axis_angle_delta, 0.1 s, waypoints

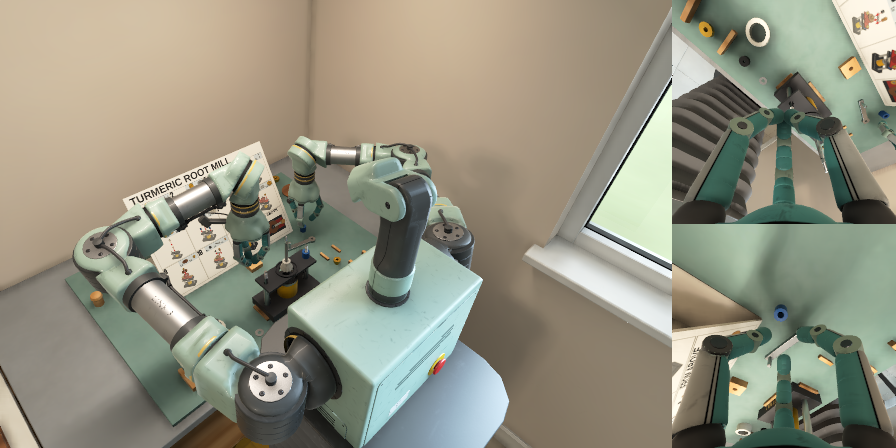R 554 -306 82, 0 0 -100, -99 -11 0, 34, tips 0 -25 146, 22 12 146, -22 12 146. L 407 -8 227, 0 -1 -100, 98 -21 0, 0, tips 0 8 147, 8 -4 148, -6 -4 148. Base. Camera -207 390 986, 50 -56 -67, -70 -71 6

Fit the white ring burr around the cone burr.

right position: 0.0 0.0 0.0; rotation: 0.36 -0.04 0.93 0.4; gripper: 3.4; thumb: 0.0 0.1 0.0; index: 0.0 0.0 0.0; middle: 0.0 0.0 0.0
left position: 0.0 0.1 0.0; rotation: -0.01 -0.15 0.99 0.9; gripper: 0.0; thumb: 0.0 -0.3 -0.3; index: -0.6 0.3 -0.4; middle: 0.5 0.3 -0.4
base: 0.0 0.0 0.0
